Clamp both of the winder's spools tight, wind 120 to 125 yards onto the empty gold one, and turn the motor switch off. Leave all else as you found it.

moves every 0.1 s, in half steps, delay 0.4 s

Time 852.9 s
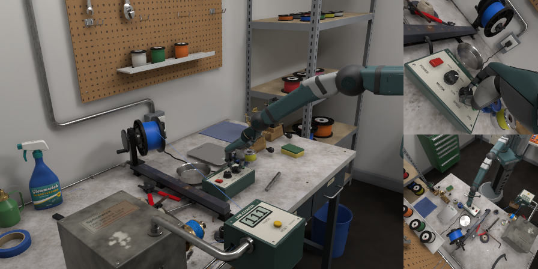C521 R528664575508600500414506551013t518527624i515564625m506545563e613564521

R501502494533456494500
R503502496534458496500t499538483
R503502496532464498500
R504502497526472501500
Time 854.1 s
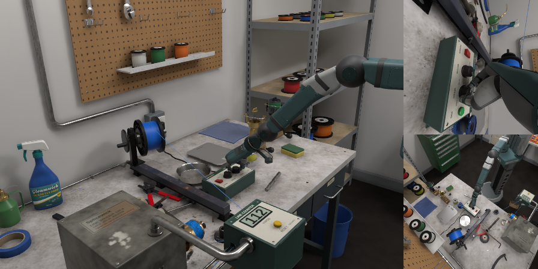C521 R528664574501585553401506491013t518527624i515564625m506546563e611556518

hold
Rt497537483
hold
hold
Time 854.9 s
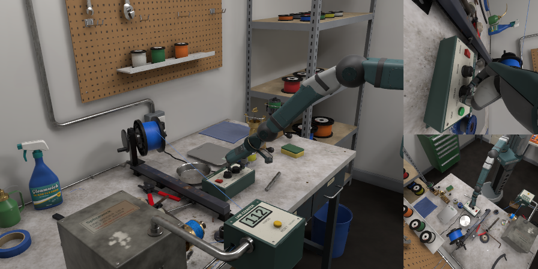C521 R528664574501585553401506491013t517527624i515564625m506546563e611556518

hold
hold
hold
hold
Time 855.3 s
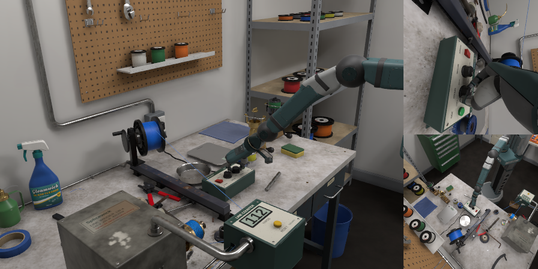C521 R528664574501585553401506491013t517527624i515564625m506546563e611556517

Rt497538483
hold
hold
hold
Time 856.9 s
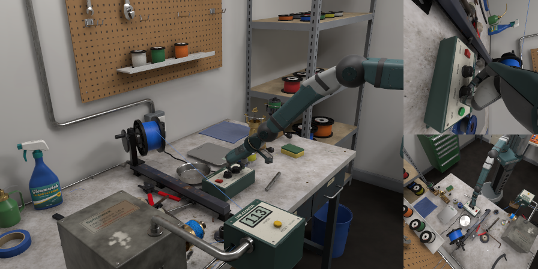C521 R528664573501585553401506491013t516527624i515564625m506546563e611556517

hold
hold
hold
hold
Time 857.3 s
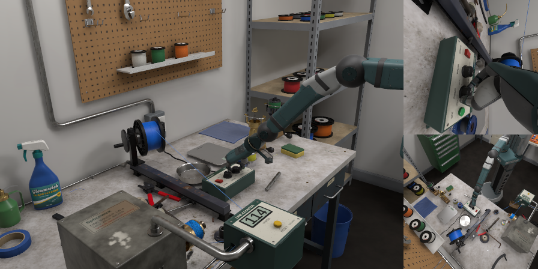C521 R528664573501585553401506491013t516527624i515564625m506546563e611556517

hold
hold
hold
hold
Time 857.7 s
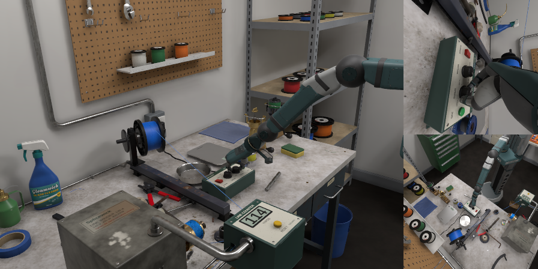C521 R528664573501585553401506491013t516527624i515564625m506546563e611556517

hold
hold
hold
hold
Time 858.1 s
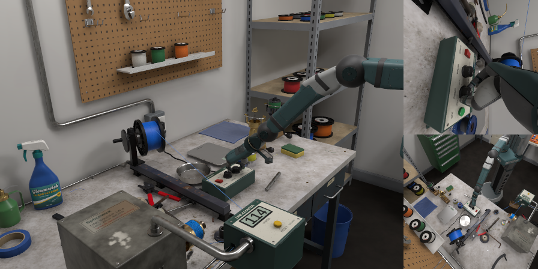C521 R528664573501585553401506491013t516527624i515564625m506546563e611556517

Rt499534486i506467484
Rt497517495i503484495
Rt500499500i500501500
Rt499498500i499502500
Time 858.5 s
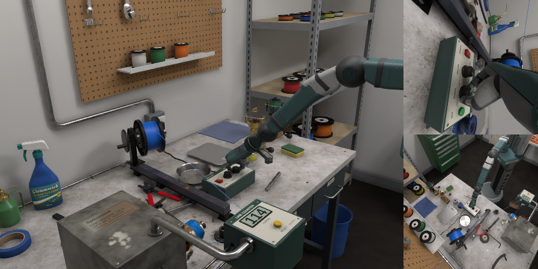C521 R528664573501585553401506491013t516527624i515564625m506546563e611556517

Rt499496500i499504500
R500500502500500498500t499495500i500506500m500499504
Rt499496500i500507500m500499506
Rt499499500i500503500m500500506
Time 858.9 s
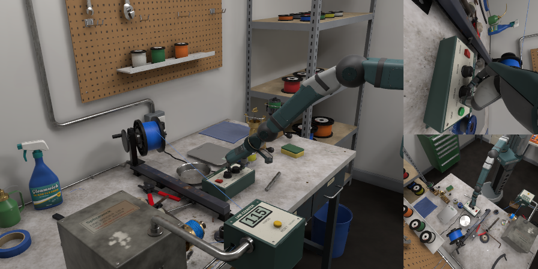C521 R528664574500585553401506491016t516525624i516565625m506546563e611556517

Rt500501500m500500506
R500500502490508499500m500499505
R499498504478522499500m500500502
R497496508464538503500m500500502
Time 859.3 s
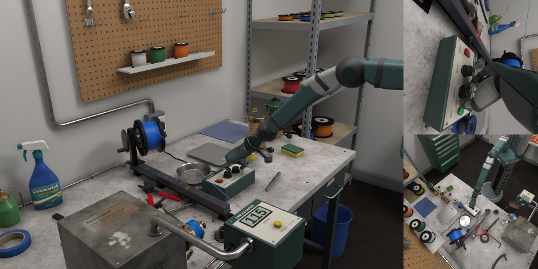C521 R528664574501585553401507491023t515520624i515572625m506544567e611556518

R497496508456552506500m500500502
R499498510455560508500
R501498510455566512500
R503498508460568517500
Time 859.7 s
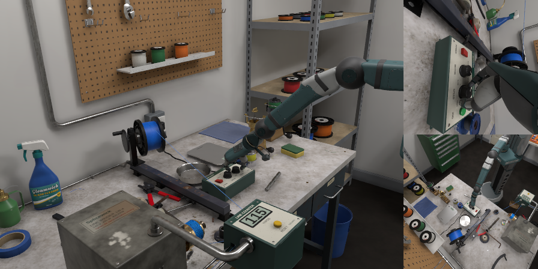C521 R528664574508592539400506505022t515521624i515572625m506544572e612559518

R505500507462568521500
R507500507467568524500
R507502505470566530500
R508500503472566536500
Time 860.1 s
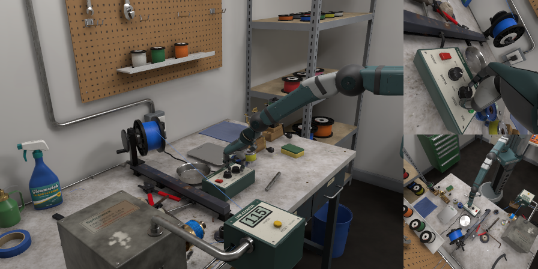C521 R528664575511599507410507542021t515521624i515572625m506544574e613564520

R510502503473564540500
R510502503479552537500
R508502501486538530500
R504502499492522519500
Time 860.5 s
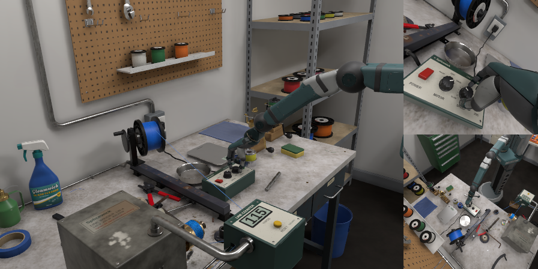C521 R529665575488598482439506579021t515521624i515572625m506544574e614562522

hold
hold
R500500502500500500500
hold
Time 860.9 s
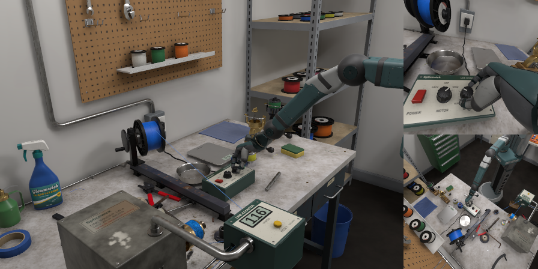C521 R529664575458588478467507594021t515521624i515572625m506544574e615556523

hold
hold
Rt500510500i500491500
Rt500509499i501492499
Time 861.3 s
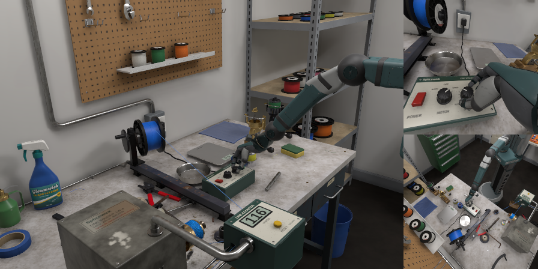C521 R529665575456587479468507595021t515521624i515572625m506544574e615556523

Rt499500500i500498500
Rt500507498i501494499
Rt502524493i503478493m500500498
Rt504539484i506465484m500500497
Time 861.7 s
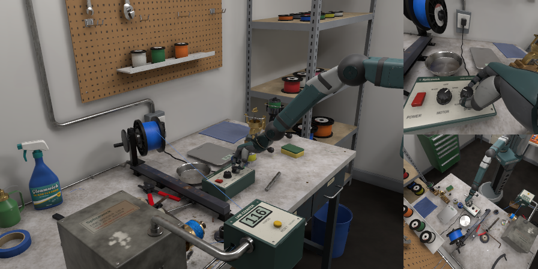C521 R529665575456587479468507595016t515524625i515568625m506544574e615557523

R500498500501496496500t505543479i507462479m500500497
R500496500505488489500t505543479i507462479m500500497
R498496500508478481500m500500497
R496496501513468474500m500500497
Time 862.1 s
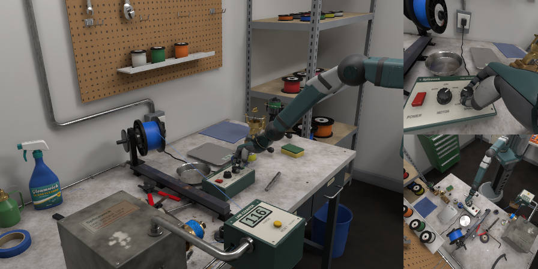C521 R529665575456587479468507595013t515526624i516565625m506544573e615557523

R494496501514462472500m500500497
R494496499516458472500
R494496499519454473500m500500497
R494496497521452475500
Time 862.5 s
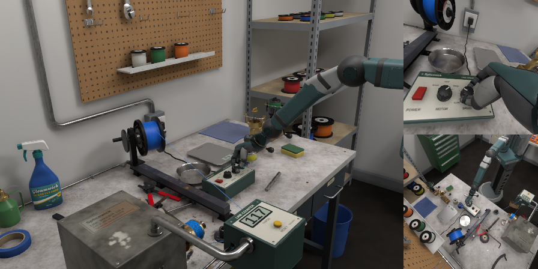C521 R529665575467592478459507591012t517527624i516564625m506544569e615557523

R494496497521454477500t500542479m500500497
R494496497521454479500
R496498497524452481500
R497498496524452485500
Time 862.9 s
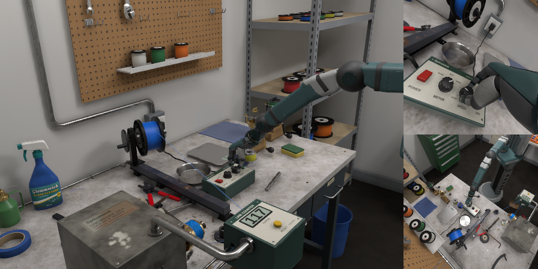C521 R529665575492598484434506575012t519527624i516564624m506544565e614561522

R497498496526452486500
R499498496529454488500
R499500496529454490500
R499500496531454492500t497541480i507461479m500501499
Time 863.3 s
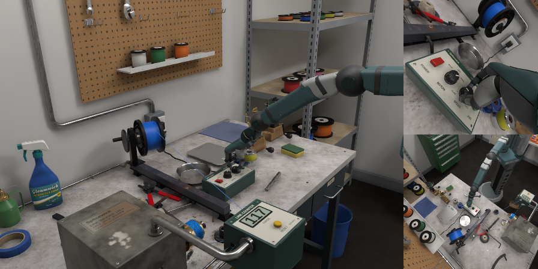C521 R528665574508600501414507551011t520528624i516564624m506544563e613564521

R501500496533456494500
R501502496536458497500
R502502498534464498500
R502502500528472498500
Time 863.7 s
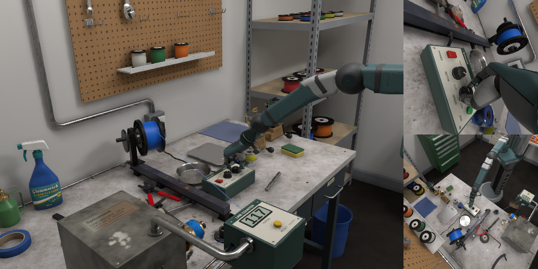C521 R528664574512596524403506522011t520528624i516564624m506544563e612562519

R500502502518482500500
Rt495540481i507460478
R499500504504496499500
hold
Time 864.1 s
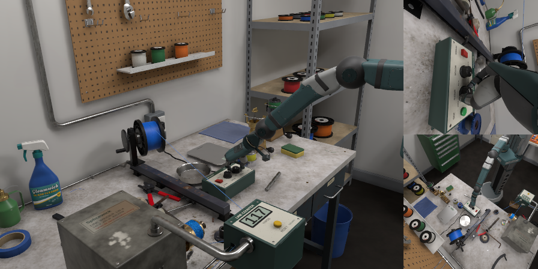C521 R529664573504588548400506496011t520529624i516564625m506545562e612557518

Rt493539481i507459477
hold
hold
hold
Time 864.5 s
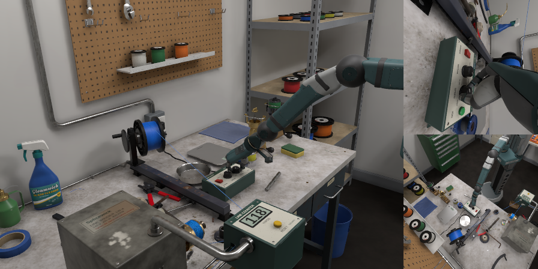C521 R529664573501585552401507491011t521529624i516565625m506545562e611556518

hold
hold
Rt495532486i505465483
Rt496513497i502486496
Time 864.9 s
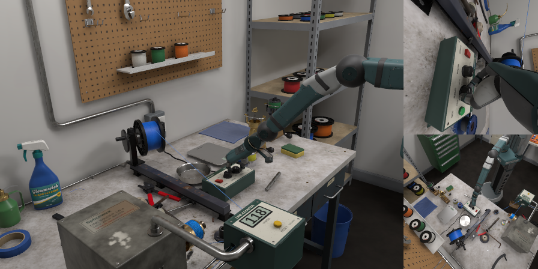C521 R529664573501585552401507491011t521529623i516565625m506545562e611556518

Rt500499500i500501500
Rt499497500i499503500
R498502502t499496500i500505500
Rt495494500i500506500m500499505
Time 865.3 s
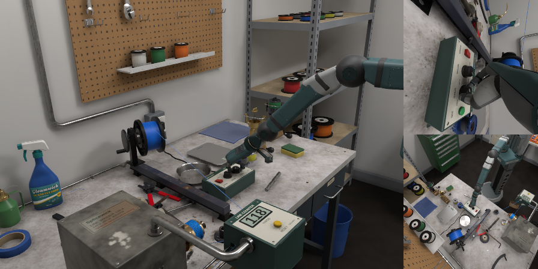C521 R529664574501585552401507491011t522529623i516565625m506545562e611556518

Rt493494500i500504500m500498507
R499500496t494497500i499501500m500499509
R499498496m500500506
R498484500492508503500m500501505
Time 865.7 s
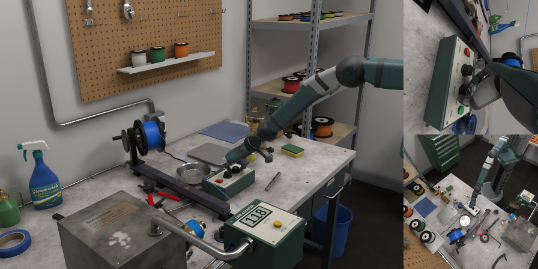C521 R529664574501585553401507491017t522525624i516570625m506545562e612556518

R498468502485518506500t499501501m500500502
R496464501475530509500m500500502
R491468495467538512500
R485480490464542515500
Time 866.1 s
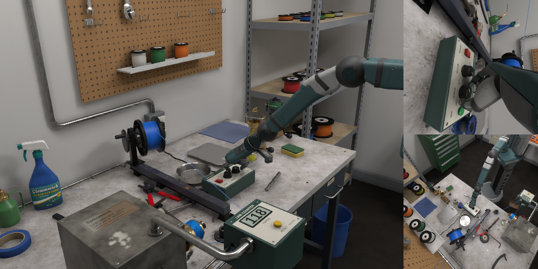C521 R528664574501585553401507491022t516521624i515572625m506543572e611556518

R482492486464542515500
R480498486465542513500
R482500484465542513500
R482500482465544513500
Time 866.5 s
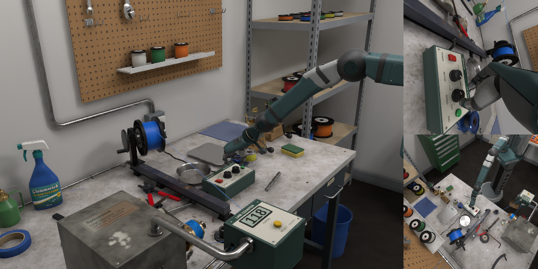C521 R527658572504594534401500514021t515522625i515572625m506543574e612552518

R482500482465544513500
R486512486467542512500
R491526491471540510500
R496532499477534507500
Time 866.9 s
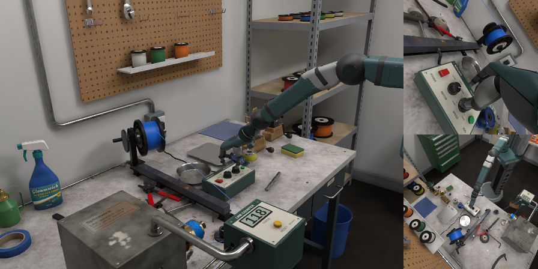C521 R523657568501600508410498544021t515522625i515572625m506543574e611554517

R500532502483526506500
R502522502491516505500
hold
R500500500500500500500
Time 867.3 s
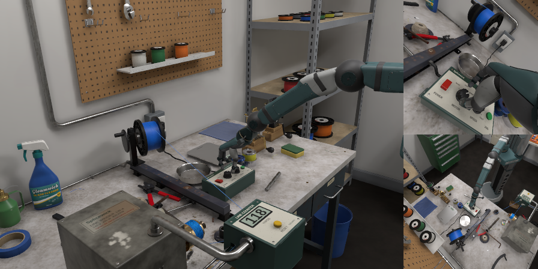C521 R520661565493599486427505569021t515522625i515572625m506543574e611559517

hold
hold
hold
hold
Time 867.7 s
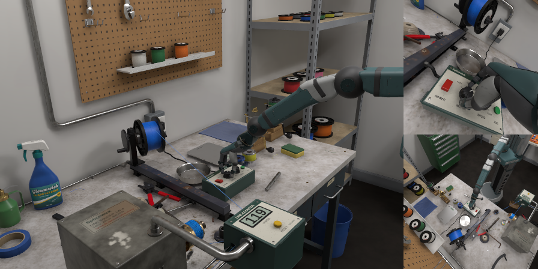C521 R520664565488597481434507575021t515522625i515572625m506543574e611564517

hold
hold
hold
hold
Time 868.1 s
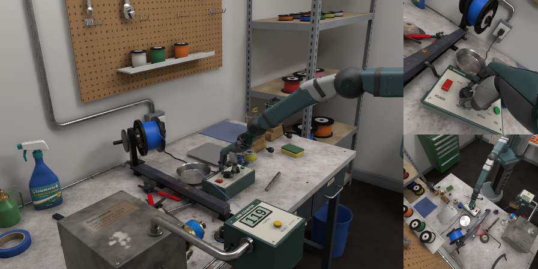C521 R520664565489597481434507575021t515522625i515572625m506543574e611565517

hold
hold
hold
hold
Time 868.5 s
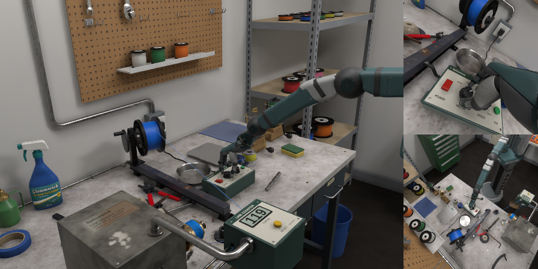C521 R520664565489597481434507575021t515522625i515572625m506543574e611565517

hold
hold
hold
hold
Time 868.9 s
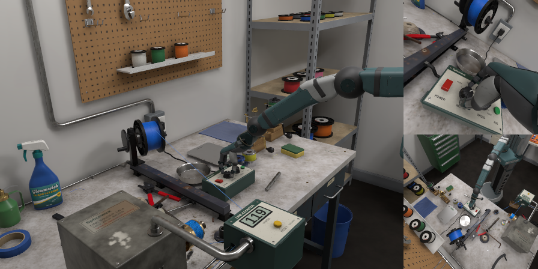C521 R520664565489598481434507575021t515522625i515572625m506543574e611565517

hold
hold
hold
hold
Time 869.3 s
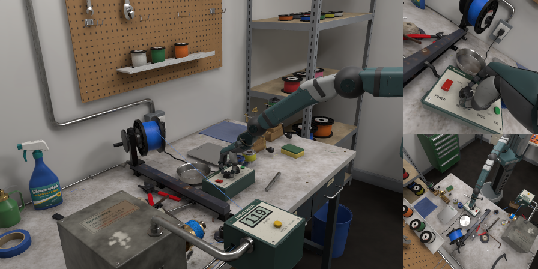C521 R520664565489598481434507575021t515522625i515572625m506543574e611565517

hold
hold
hold
hold
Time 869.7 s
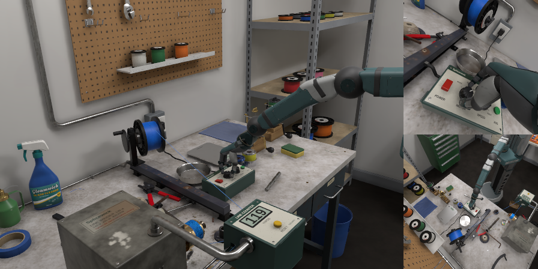C521 R520664565489598481434507575021t515522625i515572625m506543574e611565517

hold
hold
hold
hold
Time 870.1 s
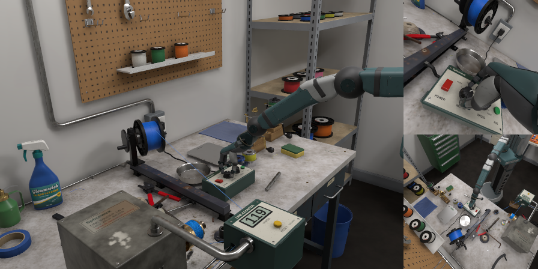C521 R520664565489598481434507575021t515522625i515572625m506543574e611565517

hold
hold
hold
hold
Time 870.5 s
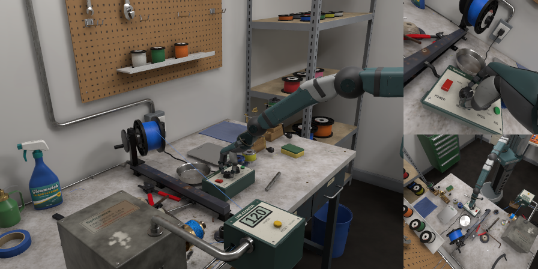C521 R520664565489598481434507575021t515522625i515572625m506543574e611565517

hold
hold
hold
hold
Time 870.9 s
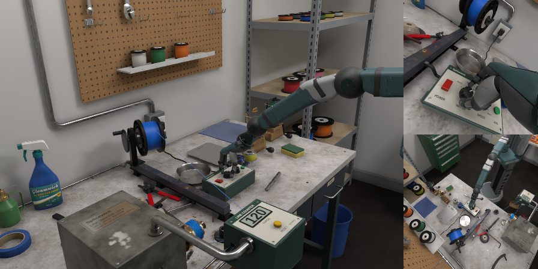C521 R520664565489598481434507575021t515522625i515572625m506543574e611565517

hold
hold
hold
hold
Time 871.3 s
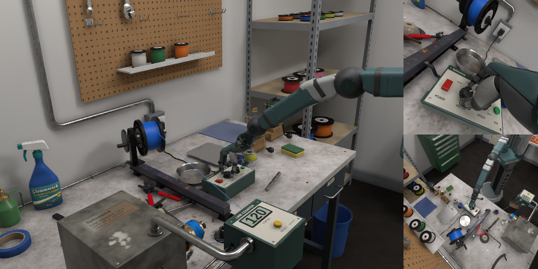C521 R520664565489598481434507575021t515522625i515572625m506543574e611565517

hold
hold
hold
hold
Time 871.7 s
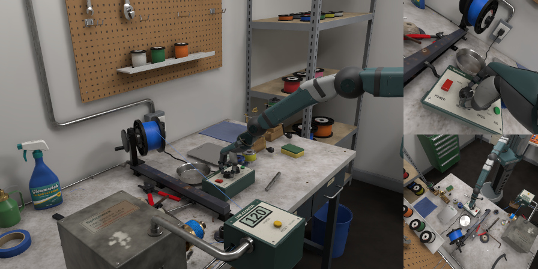C521 R520664565489598481434507575021t515522625i515572625m506543574e611565517

hold
hold
hold
hold
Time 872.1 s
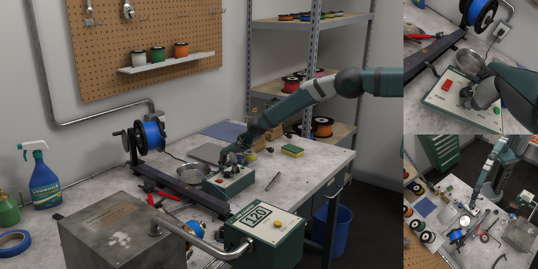C521 R520664565489598481434507575021t515522625i515572625m506543574e611565517

hold
hold
hold
hold
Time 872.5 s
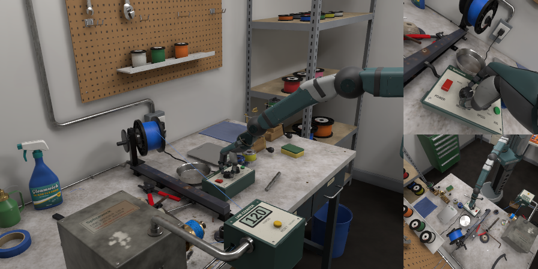C521 R520664565489598481434507575021t515522625i515572625m506543574e611565517

hold
hold
hold
hold
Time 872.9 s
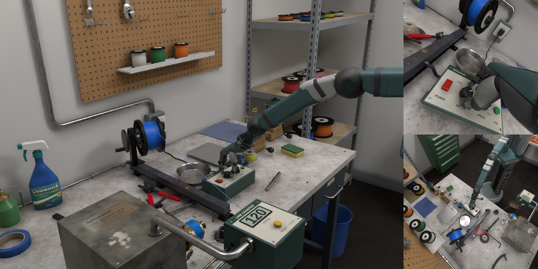C521 R520664565489598481434507575021t515522625i515572625m506543574e611565517

hold
hold
hold
hold
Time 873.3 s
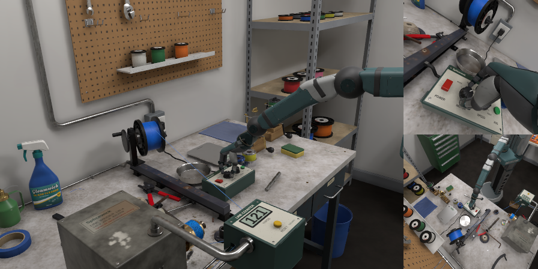C521 R520664565489598481434507575021t515522625i515572625m506543574e611565517

hold
hold
hold
hold
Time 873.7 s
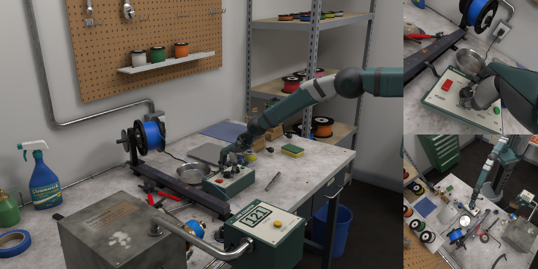C521 R520664565489598481434507575021t515522625i515572625m506543574e611565517

hold
hold
hold
hold
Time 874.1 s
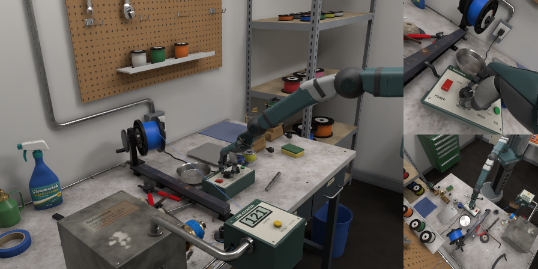C521 R520664565489598481434507575021t515522625i515572625m506543574e611565517

hold
hold
hold
hold
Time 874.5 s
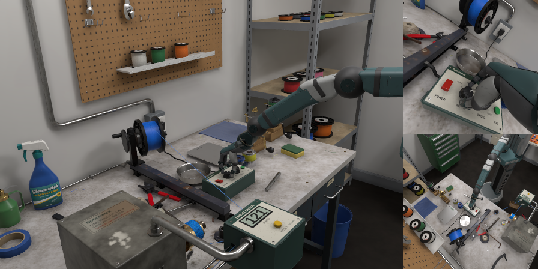C521 R520664565489598481434507575021t515522625i515572625m506543574e611565517

hold
hold
Rt500506500i500495500
hold
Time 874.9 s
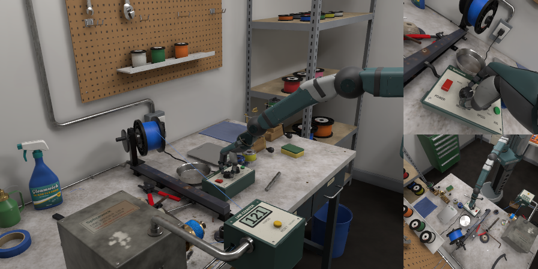C521 R520664565489598481434507575021t515522625i515572625m506543574e611565517

Rt500506500i500495500
Rt500500499i500495500
Ri500495500
Rt501516496i502488497m500500499
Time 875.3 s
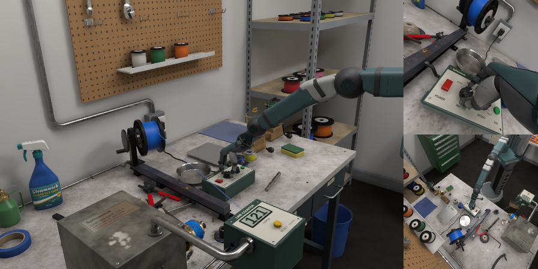C521 R520664565489598481434507575018t515524625i515570625m507543574e611565517

Rt503533489i504474489m500500497
Rt505546479i507462479
R500498500502496500500i508462479m500500497
R498498500505488495500t506545478i508461479m500500497
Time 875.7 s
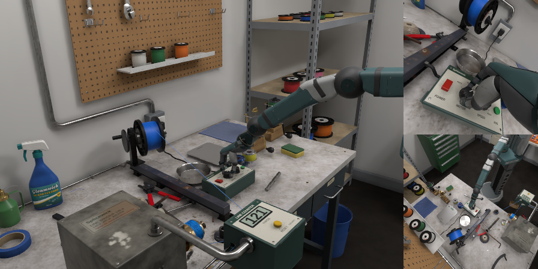C521 R520664565489598481434507575015t515524624i515565626m507543574e611565517

R496498501511478491500t506544478m500500497
R496498499516466486500t505542480i507463481m500500497
R494498497520460483500t503539482i507466483m500500497
R493498495522456483500t501536485i506469486m500500497
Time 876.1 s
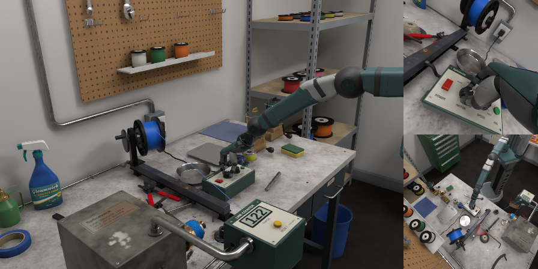C521 R520664565490598482433507574012t515527624i515564625m507544571e611564517

R495498495524454485500t499533487i505471488m500500497
R495498495525454489500t499532488i505473488m500500497
R497500494527456490500t499530489i505474489m500501498
R497500494527456492500m500501498
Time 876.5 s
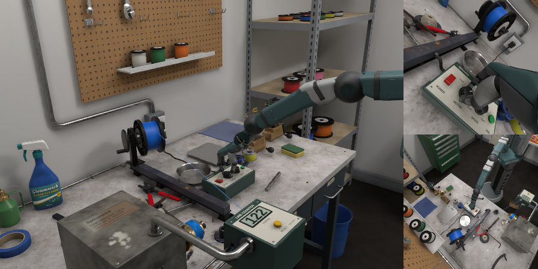C521 R520664565503600493418507556012t518527625i515564625m507544567e611568516

R499500494529456492500t501532487i504473488
R499500494529458494500t501534487i505472488
R501500496530462498500t501535486i506470487
R501500496524470499500t501537485i506469486
